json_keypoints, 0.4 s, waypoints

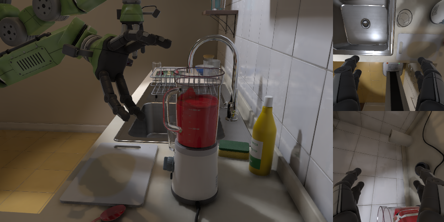R 736 -333 320, 72 -66 -23, -34 -5 -94, 122, tips 18 -69 147, 18 69 147, -18 69 147, -18 -69 147. L 626 113 315, 0 0 -100, 0 -100 0, 126, tips 18 74 147, 18 -74 147, -18 -74 147, -18 74 147. Camera 816 -786 419, -8 94 -33, 100 9 0
{"right": {"points": [649.7, -254.3, 347.0, 760.1, -329.9, 386.7, 712.0, -336.5, 253.1], "thumb": [18.4, -69.2, 146.7], "index": [18.4, 69.0, 146.9], "middle": [-18.4, 69.0, 146.9], "ring": [-18.4, -69.1, 146.9]}, "left": {"points": [626.1, 113.0, 434.7, 625.8, 39.9, 314.7, 625.9, 186.0, 314.7], "thumb": [18.4, 74.0, 146.6], "index": [18.4, -74.1, 146.5], "middle": [-18.4, -74.1, 146.5], "ring": [-18.4, 74.1, 146.5]}}

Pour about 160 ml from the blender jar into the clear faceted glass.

{"right": {"points": [651.0, -276.5, 309.3, 769.5, -284.2, 382.3, 755.2, -355.1, 260.4], "thumb": [18.4, -68.6, 146.0], "index": [18.4, 69.4, 146.3], "middle": [-18.4, 69.4, 146.3], "ring": [-18.4, -69.5, 146.3]}, "left": {"points": [626.0, 112.1, 434.4, 625.8, 39.2, 314.4, 625.8, 185.3, 314.5]}}
